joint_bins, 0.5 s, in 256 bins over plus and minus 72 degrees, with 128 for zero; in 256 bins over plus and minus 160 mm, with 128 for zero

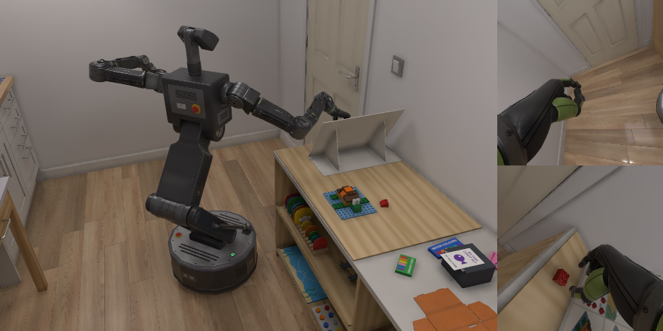R joints 23 58 -15 85 20 -79 33, 471 -595 78, -21 -32 -92, 81 -59 2, 28, tips 15 17 124, 15 77 125, 7 44 74, -10 40 66, -22 39 60. L joints 66 125 -69 130 114 -46 -23, 277 422 232, 2 0 -100, -92 39 -1, 0, tips 33 -78 94, 29 -110 121, 5 -41 64, -9 -38 59, -22 -37 54. Torso joints 390. Base. Camera -1506 -1147 1118, 74 43 -52, 48 -88 -5

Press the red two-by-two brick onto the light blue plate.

129 124 126 122 124 131 128 76 128 128 128 128 128 128 128 128 128 128 128 128 128 128 128 128 128 128 128 128 128 128 0 128 128 128 128 128 128 128 128 128 128 128 128 128 128 128 128 128 128 128
